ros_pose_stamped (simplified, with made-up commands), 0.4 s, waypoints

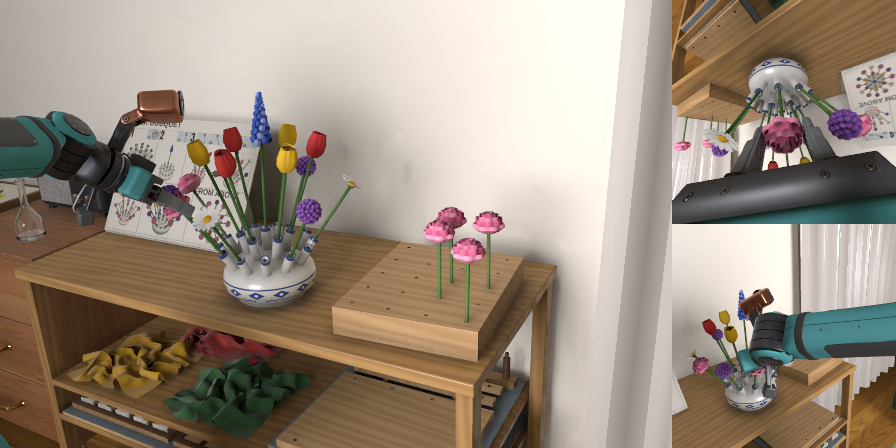R 145 398 213, 46 62 -63, -83 56 -6, 50. Base. Camera 740 -611 570, -28 90 -34, 96 28 -6
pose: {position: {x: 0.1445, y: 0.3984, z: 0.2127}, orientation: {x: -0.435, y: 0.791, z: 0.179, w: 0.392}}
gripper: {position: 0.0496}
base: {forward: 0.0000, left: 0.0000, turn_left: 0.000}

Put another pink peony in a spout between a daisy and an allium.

pose: {position: {x: 0.1469, y: 0.4004, z: 0.2075}, orientation: {x: -0.435, y: 0.791, z: 0.179, w: 0.392}}
gripper: {position: 0.0397}
